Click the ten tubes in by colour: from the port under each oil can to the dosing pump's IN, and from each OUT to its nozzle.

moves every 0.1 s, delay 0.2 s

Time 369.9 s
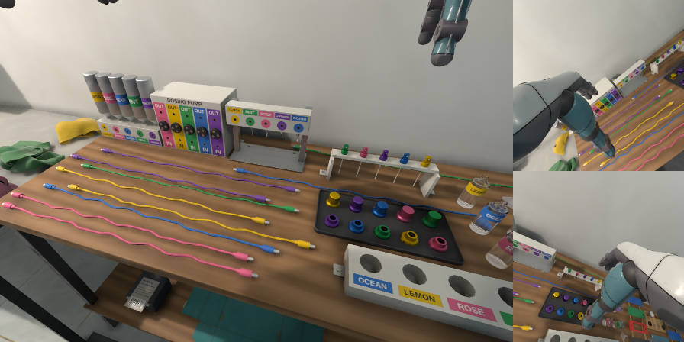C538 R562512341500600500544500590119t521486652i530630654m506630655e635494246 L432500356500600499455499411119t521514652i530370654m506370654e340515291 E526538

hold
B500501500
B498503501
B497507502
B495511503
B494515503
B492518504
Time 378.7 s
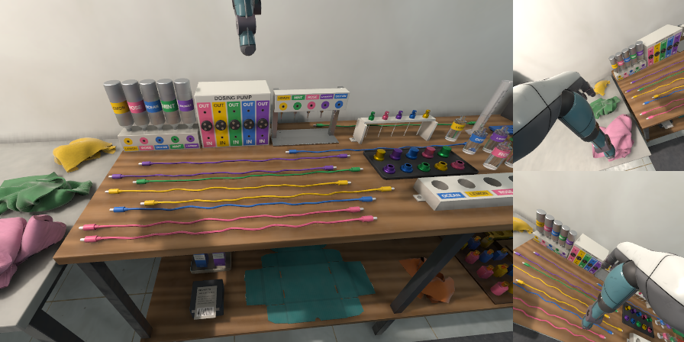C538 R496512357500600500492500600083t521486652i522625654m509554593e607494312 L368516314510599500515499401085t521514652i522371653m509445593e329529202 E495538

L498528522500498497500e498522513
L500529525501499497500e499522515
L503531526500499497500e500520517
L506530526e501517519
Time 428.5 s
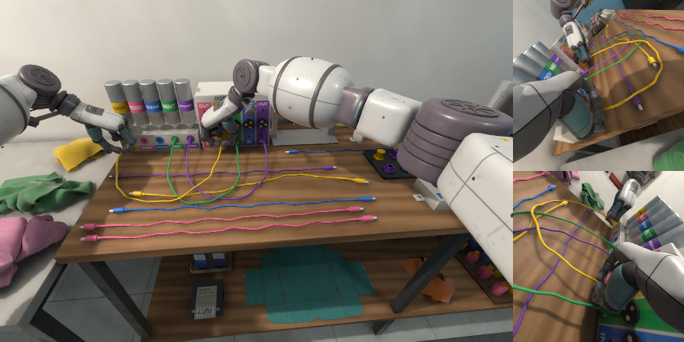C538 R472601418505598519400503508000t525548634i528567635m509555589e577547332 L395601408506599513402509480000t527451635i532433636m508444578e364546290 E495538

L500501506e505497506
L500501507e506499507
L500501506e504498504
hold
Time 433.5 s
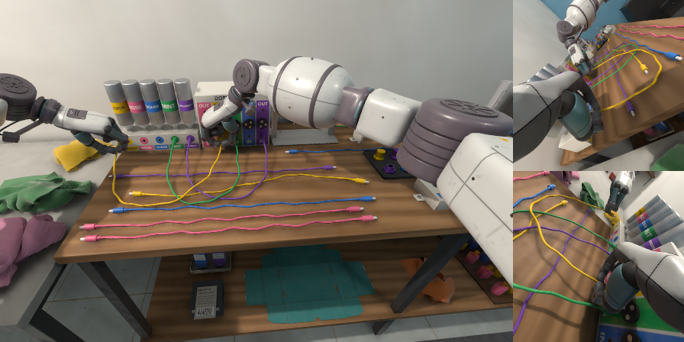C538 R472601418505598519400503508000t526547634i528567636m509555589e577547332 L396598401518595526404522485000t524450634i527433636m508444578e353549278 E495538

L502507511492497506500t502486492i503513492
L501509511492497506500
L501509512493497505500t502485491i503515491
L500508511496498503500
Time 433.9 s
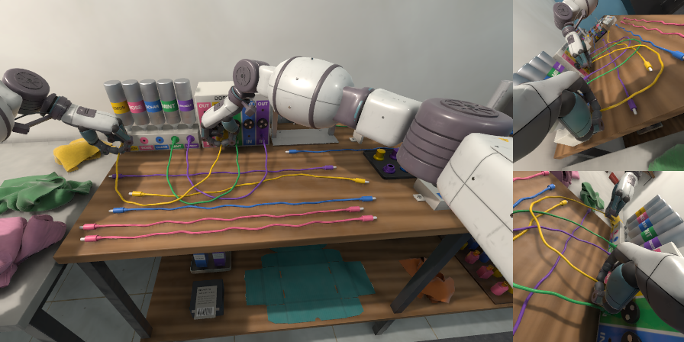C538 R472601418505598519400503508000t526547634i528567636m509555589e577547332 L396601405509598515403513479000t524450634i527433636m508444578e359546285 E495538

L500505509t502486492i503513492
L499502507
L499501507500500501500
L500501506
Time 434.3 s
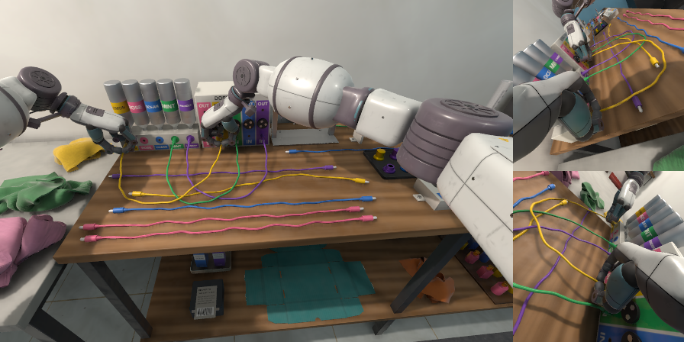C538 R472601418505598519400503508000t526547634i528567636m509555589e577547332 L396602408507599512403509477000t524450634i527433636m508444578e363546290 E495538

L500502506
L499501505
hold
L499501503t502484490i503516490
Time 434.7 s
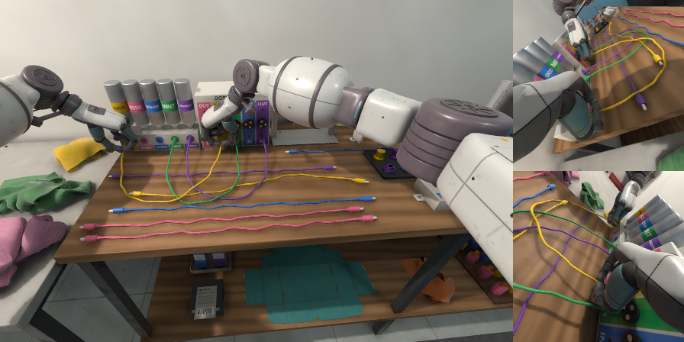C538 R472601418505598519400503508000t526547634i528567636m509555589e577547332 L396602410506599512403509477000t524450634i527433636m508444578e365546292 E495538

Lt503481488i504518488
Lt503479486i504520486
Lt503476484i504523484
Lt504474482i505524482
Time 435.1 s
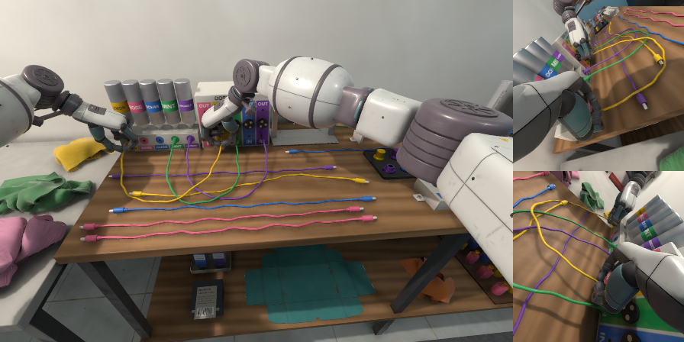C538 R472601418505598519400503508000t526547634i528567636m509555589e577547332 L395602410506599512403509477000t525450634i528433636m508444578e365546292 E495538

R502501507501499499500 L500501504500500501500t504476484i505523484
R502501508503498498500i500496498 L500500505500501503500t503478485i504521485
R502501510503497497500 L500499507500502505500t503479486i504520486
R503502511503497497500 L500499508500502505500t503479487i504519487
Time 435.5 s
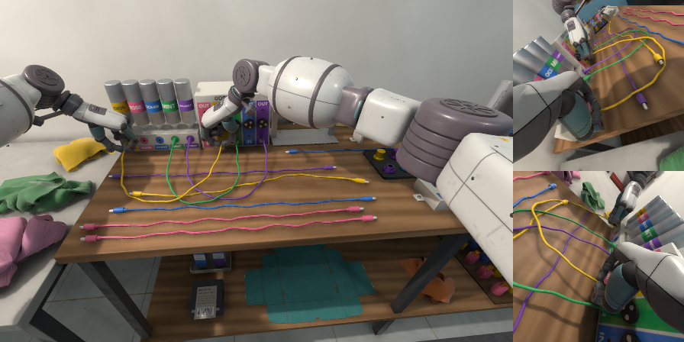C538 R472601418506598521400505506000t526547634i528568636m509555589e576546332 L395602411504599512403507478000t525450634i528433636m508444578e366546292 E495538

R503502511503498498500i501494497 L500499510500502505500t503480487e510491510
R504501513503498499500t498506497m500500499 L500500510501502504500t503480488i504519488
R504502515503498499500t498507497i501493497 L500500512501502503500t503481488i504518488
R504503516m500500498 L499502513501502502500
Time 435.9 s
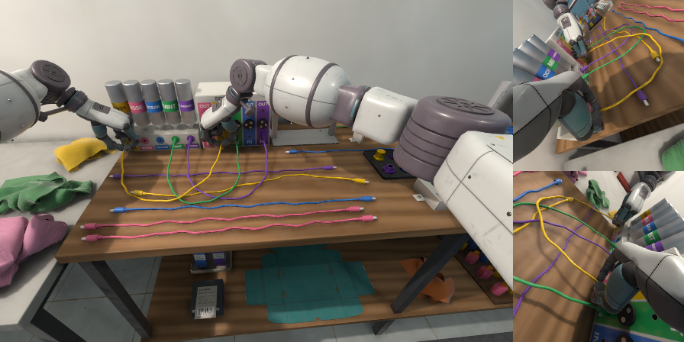C538 R472601420508596525400507502000t527547634i528569636m509555588e575546333 L395602413498599513402500481000t525450634i528433636m508444578e368544296 E495538

R505503516501500500500t497508496i501492496 L500502515501503501500
R506503516t497509496 L501503513501503501500
Ri501491496m500500499 L499502513i504517489
hold
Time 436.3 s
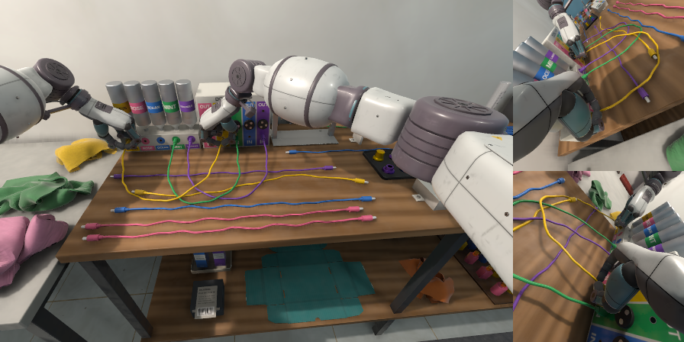C538 R472601420508596527400508500000t528547634i528569636m509555587e575546333 L395602414496599514401499485000t525451634i527433636m508444578e371544298 E495538

Rt497510495i501490495m500500498
hold
Rt498511495i502489495
R507503515t498512494
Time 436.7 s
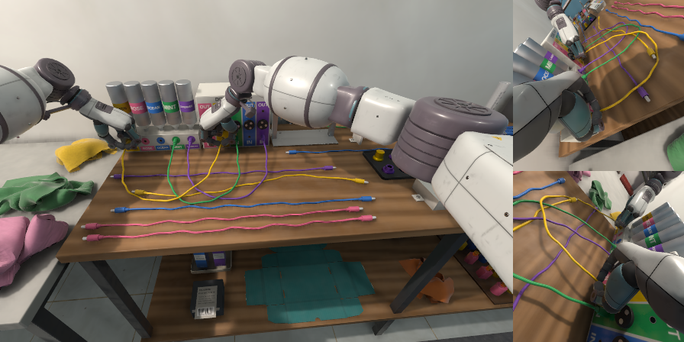C538 R471601420508596527400508500000t528547634i527569635m509555585e574547333 L395602414496599515401498486000t525451634i527433636m508444578e371544298 E495538

R507503512i502488494 L499503514
R506503507500501502500t497513494i501487494
R506502503499501505500t498513493i501487493
R507500498499501510500i503486492e525509494 Lt502482490i503516490
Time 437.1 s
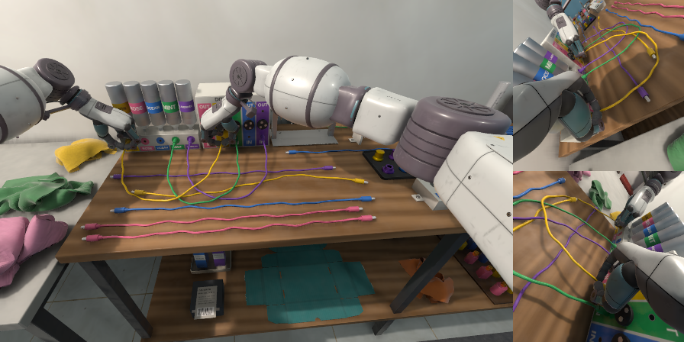C538 R472600420507596528400507500000t527548634i528569636m509555585e576547333 L395602414496599515401498486000t525451634i528433636m508444578e370544298 E495538

R506498494498500513500t500514492e529513492 Lt502485492i503513492m500500501
R506497490498500515500i501486492e531518490 Lt501487494i502511494m500501502
R505497490498500515500t500512494i494491495e529521489 Lm500501503
R504499493499499513500t500509495i493494496e523518490
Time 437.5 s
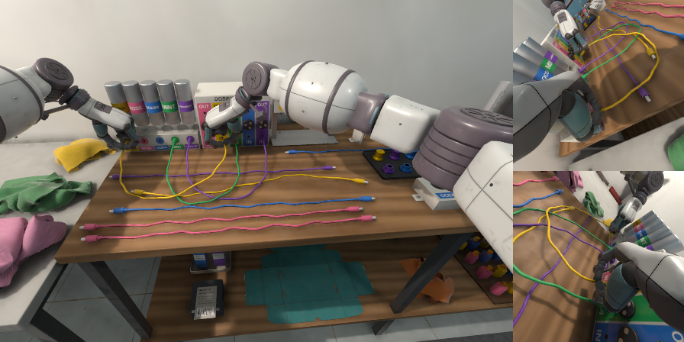C538 R474598416491596527400490501000t526549633i536565635m509555585e587552329 L395602414496599515401498486000t525452633i528434635m508444579e370544297 E495538

R503502495499499509500t501507497i495495497m500500501 Lt501486493i501512493m500500502
R501501499499500505500i500493496 Lt500485493
R500503501 Li500513493
R500503503499500501500t504508496i501492496 Lt499486494i498511494
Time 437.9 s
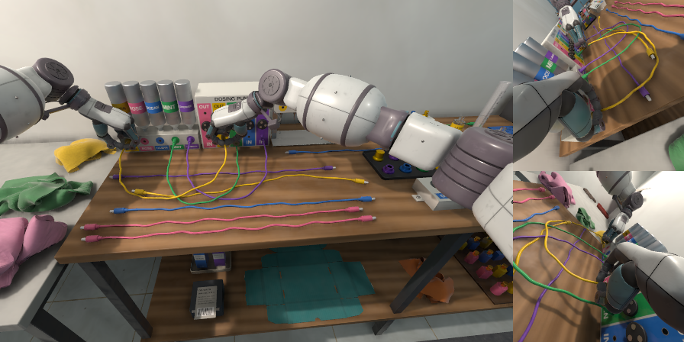C538 R475597412478594526403477500000t521549633i528567636m509555585e595557326 L395602414496599515401498486000t527451633i531434635m508445582e370543297 E495538

Rt505509496m500500499 Lt499489495i499509495
Rt505509495i502491495m500500498 Lt501488495i502510495m500500501
Rt505510495m500500497 Lt501487494
Li502511494
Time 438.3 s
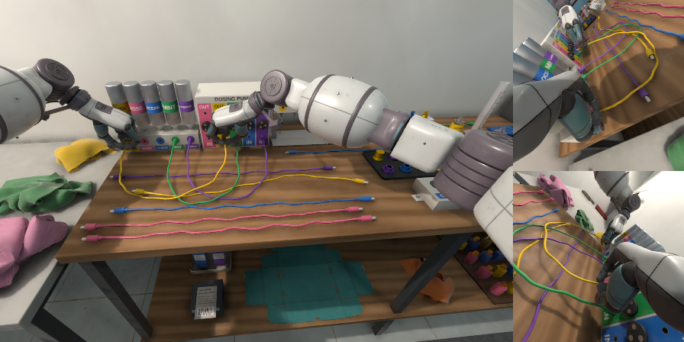C538 R475596412477594526403476501000t520549634i528567636m509555585e595558326 L395602414496599515401498486000t525452633i528434635m508445582e370544297 E495538

Rt505511494i502490494m500501498 Lt501486494
R500504504 Lt500486493i500512493
R500505505t504512494i501489493m500501498 Lt498488494i497510494
R499506505 Li497510495
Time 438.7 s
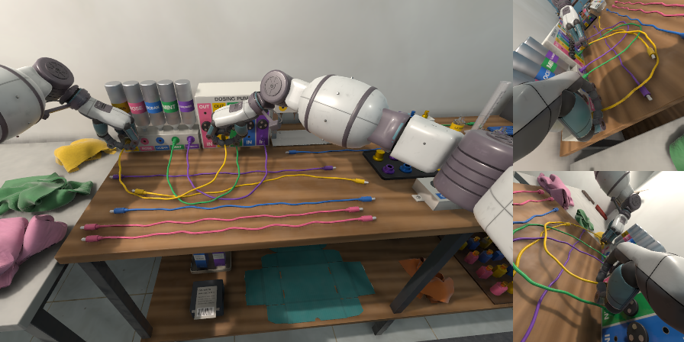C538 R475597412477594526403476501000t521549634i529566636m509555582e595558326 L395602415496599515401498486000t528451634i533433636m508445583e371543297 E495538

Rt505513493i501488492m500500498 Li500511494
Rt506514493 Lt500487494
Lt500486494i502512493
Rm500500499
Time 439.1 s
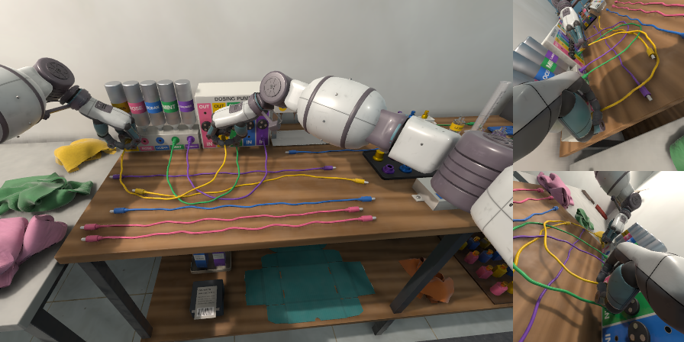C538 R475598413477594526403476501000t520549634i527566636m509556580e594558326 L395602415496599515401498486000t526452634i529433636m508445583e371543297 E495538

R501502502 Lt499485493i500513493
R504502502499503500500 L500504513500499500500i498513492
R508501502498507499500 L500505516t498485492m500501501
R513499501497512499500 L502505514i492510494
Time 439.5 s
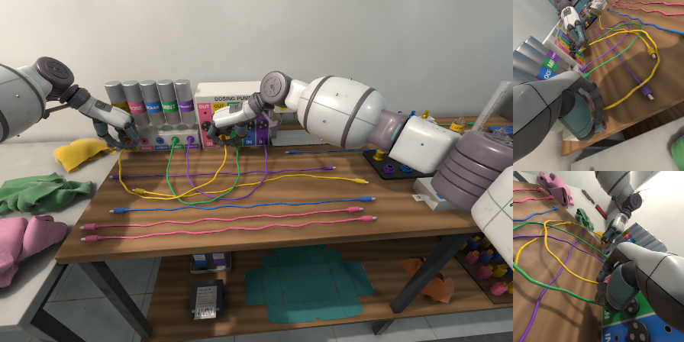C538 R476598413478594526403476502000t521549634i528566636m509556579e595558325 L394602416496599515401498485000t529451634i537434636m508445583e372543298 E495538

R517498502497515498500t506515492i503486491 Li492512493
R520499503497517498500e522480494 L502506513t497485491i494514492m500500501
R521499503496518498500t506518490i503484489e521477494 L500506513i501516491
R521499503496518498500t507519489i504483488 L499505510t498488494i500511494m500500503
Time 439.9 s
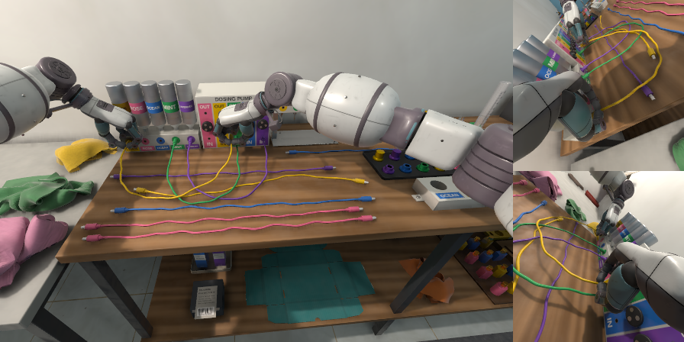C538 R481596413484595526404479520000t520549634i527566636m509556579e600554325 L395602416496599514401498485000t527452634i528431636m508446584e373544300 E495538

R521498502496518498500i504482488 L500504503t495498497i496501497
R520498502496519498500t506520488m500500501 L500504504t496505499i497494499m500500507
R521499502496519498500i504481487 L500503505t498506499i499493499m500500507
R521502501496518498500t507521488m500500502e509488496 L501501503t497506501i498492501
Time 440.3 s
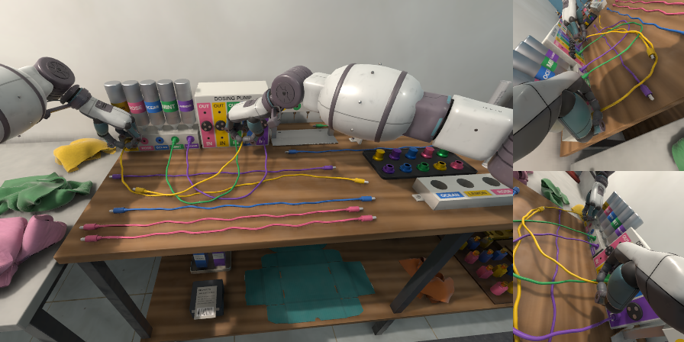C538 R492593412494597523414483549000t520549634i528566636m509556579e610544320 L395602415496599515401498485000t526454632i528431635m508446587e371544297 E495538

R521504500497518497500t507521487i504480486 L501500502t497505502i498492502m500499503
R521509499497518497500t507522487 L501498499t499502501m500499502
R521511499497518498500 L501496495t500500501i500500501
R521513498497518498500t507523486i504479485 L501490491t500499500i500502500e490492491
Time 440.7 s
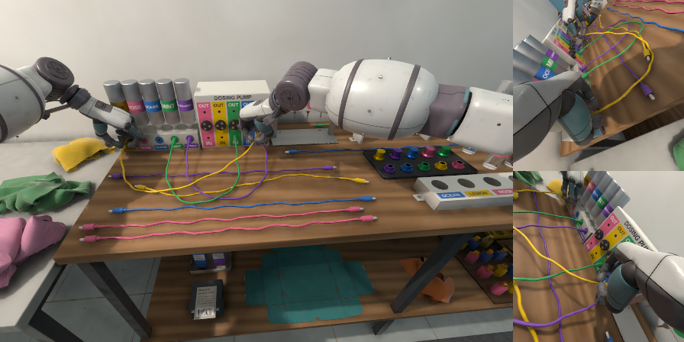C538 R502595411503598519430489571000t521549634i528566636m509556581e614540318 L395602414496599515401498485005t524460634i526423635m508446593e370543296 E495538

R521513498497519497500 L501483488t501500500i500501500m500500499e487489487
R522512497496519497500t507524485i504478484m500500499 L501474484e484487484
R521513497496518498500 L502473481e483488483
R520513499497517498500 L504480486501500498500
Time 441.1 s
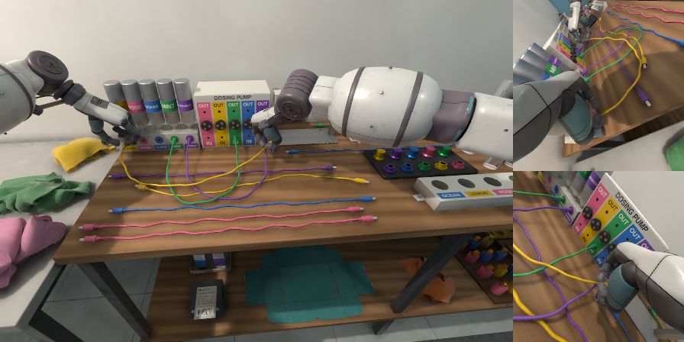C538 R511601410510599512452495588000t521549634i528566636m509556581e615541317 L396595409496599515401498484004t524459634i526424636m508445593e364540291 E495538

R519515499497516497500t507520488i504481487m500500498 L508492492502500495500
R514516500498511498500t506516491i503484490m500501497 L513499495504500492500
R507516500498506498500t506517490 L517499494505500490500
R503513499499503499500m500500499e497501502 L519497493506500488500
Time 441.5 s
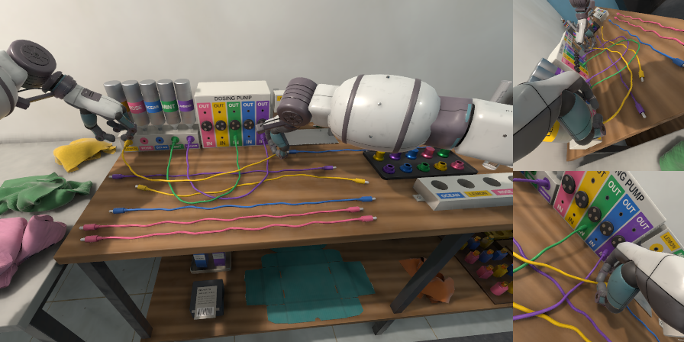C538 R519606409514599505471499596000t521549634i528566636m509556579e616543317 L398590405500598518401503484004t524459634i526424636m508445593e360538286 E495538

R500508499t506515491i503486491 L519497492506500488500
Rt505510494i502491494m500499504 L515498494505500491500
Rt504499497i500502497m500499507 L510499496504500494500
Rt504492500i499509499m500499509 L505500499
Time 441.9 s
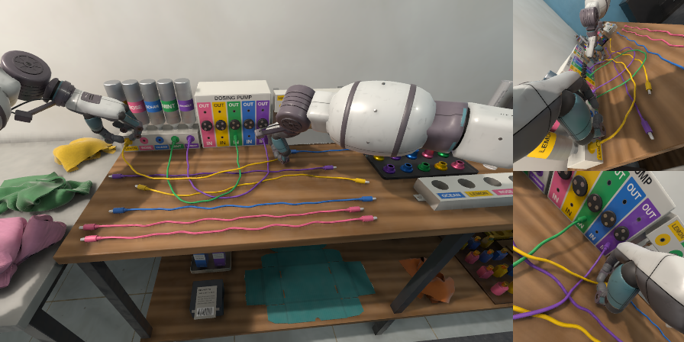C538 R520610409515599504475500597000t521549634i528566636m509556578e615544317 L408588402516595526403520485004t524459634i526424636m508445593e354545279 E495538

Rt504491500i499510500m500500507
R500496500t502491502i498510502m500501506
R502490500i499508502m500500507
R507483502499500502500t500499500i499503501
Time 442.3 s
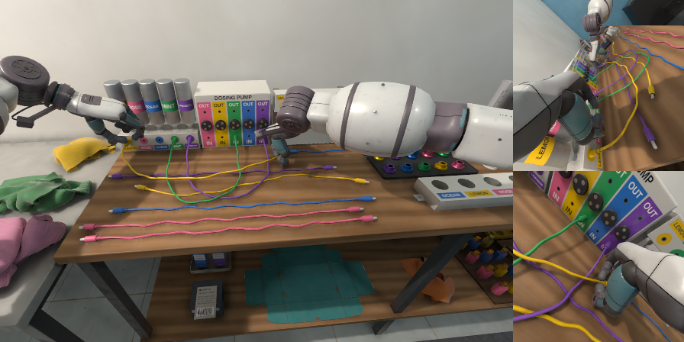C538 R520610409515599504475500597004t524541633i527575635m509555588e615544317 L409588402518594528404523485004t524459634i526424636m508445593e353546278 E495538

R513478504499500505500i500499500
R520476506498500507500
R523476506498500508500
R521478506498500508500i500499500e518493488
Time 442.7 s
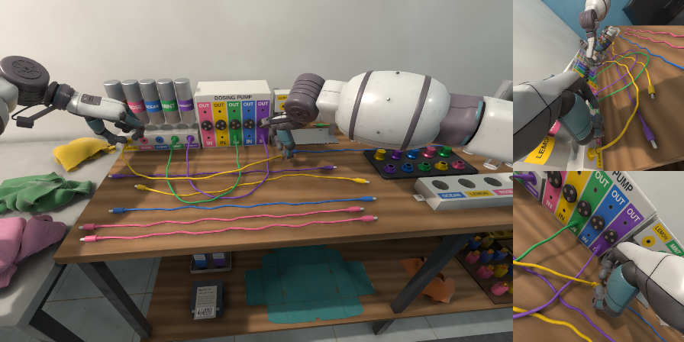C538 R525601410509600502475500597006t524540633i526577635m509555593e620541314 L409588402518594528404523486004t524459634i526424636m508445593e353546278 E495538

R517483504498500507500
R509490502
R503498501
hold
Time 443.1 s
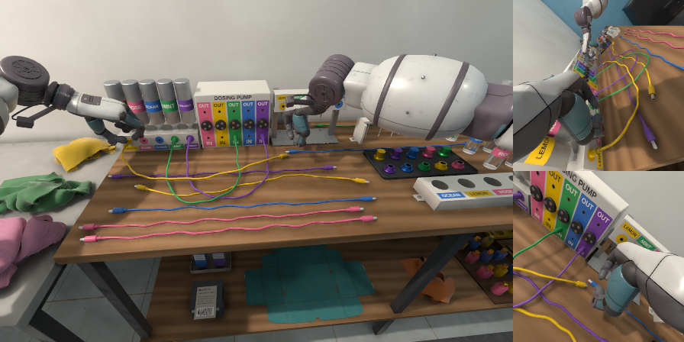C538 R531594412500600500475500597006t524540633i526577635m509555593e626540310 L409588402518594528404523486004t524459634i526424636m508445593e353546278 E495538

hold
hold
hold
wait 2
R500499499
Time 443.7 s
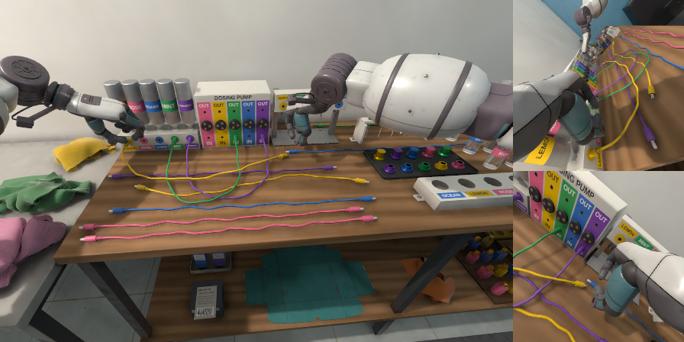C538 R532594412500600500475500597006t524540633i526577635m509555593e626540310 L409588402518594528404523485004t524459634i526424636m508445593e353546278 E495538

R500497497 L501499499
R500497497
hold
hold
R499501500
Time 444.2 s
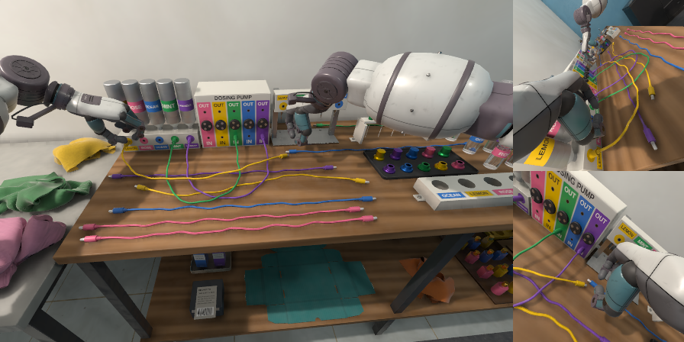C538 R531593411500600500475500597006t524540633i526577635m509555593e626539310 L409588401518594528404523486004t524459634i526424636m508445593e353546277 E495538

R492506499501496498500
R484512497502492495500
R477519495503489493500
R473522494503488492500e485503510
R476523495503489493500e485503510
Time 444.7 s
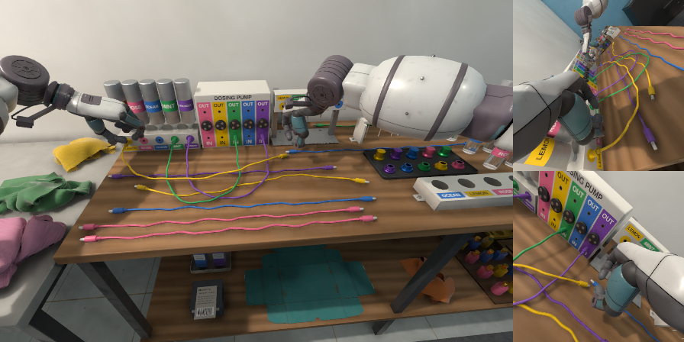C538 R527597410505600502467500595006t524540633i526577635m509555593e623541312 L409588402518594528404523485004t524459634i526424636m508445593e353546277 E495538

R481521496503491495500 Le500497501
R491519498501495497500
R497515499500498499500
R500512500
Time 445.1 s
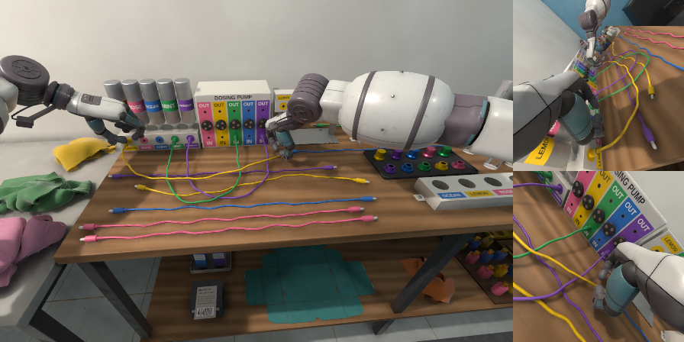C538 R518606408513599507454500589006t524540633i526577635m509555593e618543315 L409588401518594528404523486004t524459634i526424636m508445593e353545277 E495538

R500509500
Ri500499500
hold
hold
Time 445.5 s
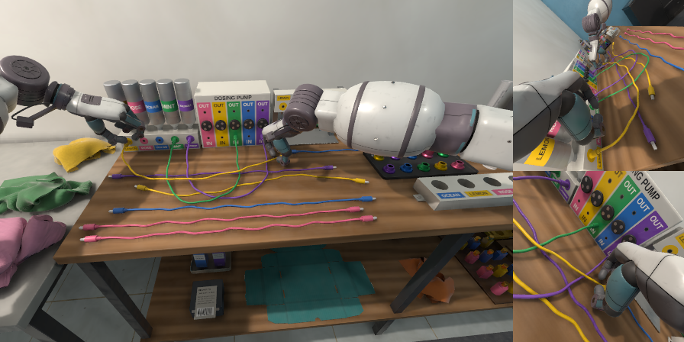C538 R518610409513599508453499588006t524540633i526577636m509555593e618545315 L409588402518594528404523486004t524459634i526424636m508445593e353545278 E495538

Rt500501500i501497499
Rt500504500i501494499
Ri501495500
Rt500504500i501495500
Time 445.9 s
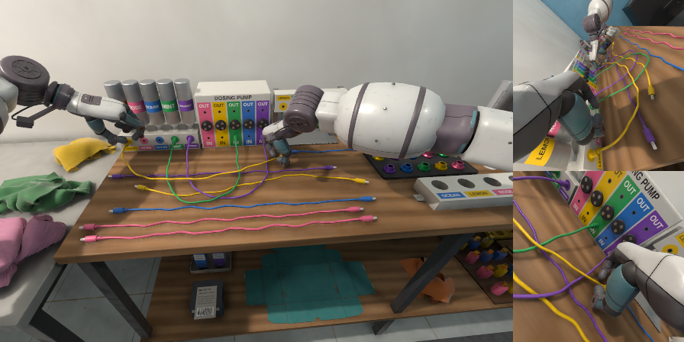C538 R518610409513599508453498588005t524540633i526577635m509555593e618545315 L409588402518594528404523486004t524459634i526424636m508445593e353545278 E495538

Rt500503500i501496500
R500503499i500495500
Rt499503500
Rt499503500i500496501
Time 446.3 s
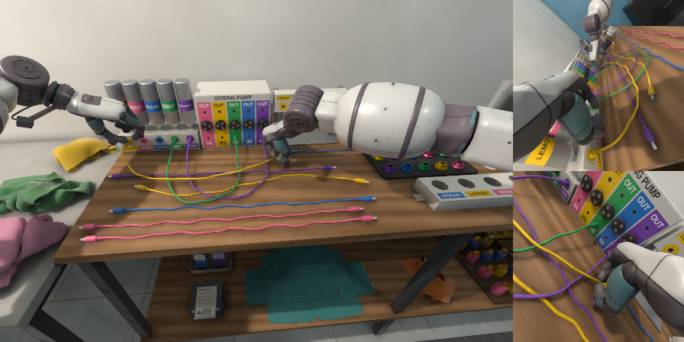C538 R518610409513599508453499588000t524545633i527571635m509555593e618545315 L409588402518594528404523485004t524459634i526424636m508445593e353545277 E495538

Rt500504500i501496501
Rt500504500
Rt500502500i500499500
Rt501510495i501490495m500500498
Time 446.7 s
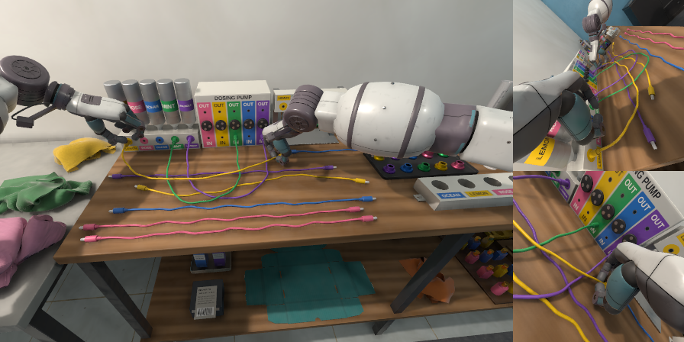C538 R518610409513599508453499588000t524546634i528568636m509555593e618545315 L409588402518594528404523486004t524459634i526424636m508445593e353545278 E495538

Rt503520488i504481488m500499496
Rt505526482i506475482
Rt504525483i505476483m500500496
R501498499t504525484i505477484m500500496 L500499499
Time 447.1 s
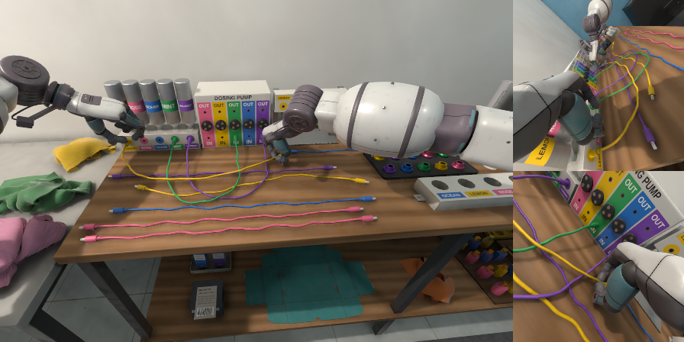C538 R518610409513599507453500588000t525548633i528567635m509554591e618545315 L409588402518594528404523486004t524459634i526424636m508445593e353545277 E495538

R501493499i505477485m500500496 L500498498
R500481500m500500496 L500496496
R499471500500499500500t503521488i504480488m500500496 L500495494
R494466498500496500500t502518491i503483491m500500496e498483502 L500494493
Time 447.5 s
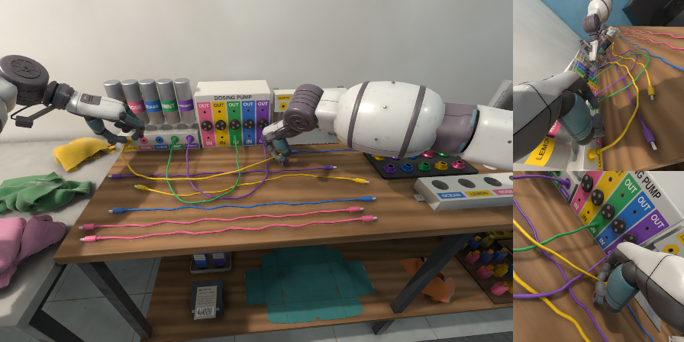C538 R518608408513599507453500588000t525549632i528567634m509554586e618543315 L409588401518594528404523486004t524459634i526424636m508445593e352545276 E495538

R488468495500492499500t501514493i502486493m500500496e496482503 L501495493
R480472492500487499500t501511495i502489495m500500496e494485504 L501495494
R475478489499483499500t501512494m500501497 L501496494
R473480489499482499500 L501496495
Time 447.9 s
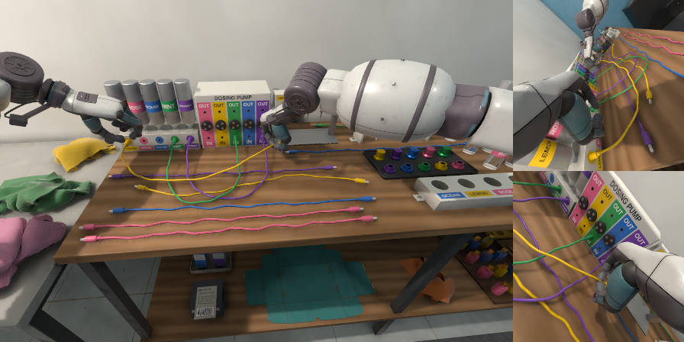C538 R516596408514599508448500585000t525548633i529567635m509554581e618538316 L409585399518594528404523486004t524459634i526424636m508445593e351544275 E495538

R472480489499481499500t501515492i501486492m500501499 L500497497
R472480489499481499500m500501499 L499500500
R472483490499481499500t501513493i501487493e485493508 L500502503
R472492493500482500500t502516491i501485491e486498507 L500504504
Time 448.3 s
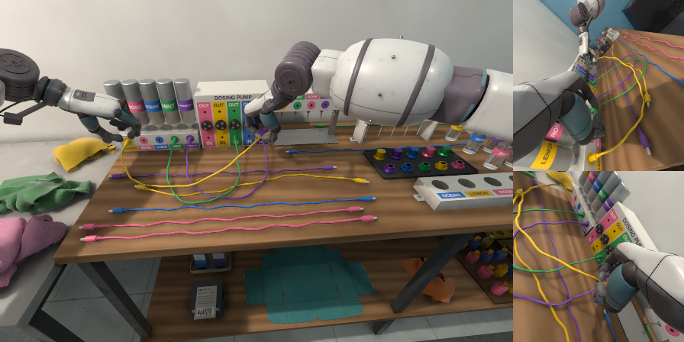C538 R503586402513598512425502566000t525548633i530567635m509555578e612534319 L410584396518594528404523485004t524459634i526424636m508445593e350543273 E495538

R473500498502482502500t501519489i500482489m500500501e486506507 L500504504
R474507500502481502500t502521487i501480487 L499504504
R475510502503481503500t502518489i503482489 L500504504
R474513503503482503500t503521487i504480487 L500504504
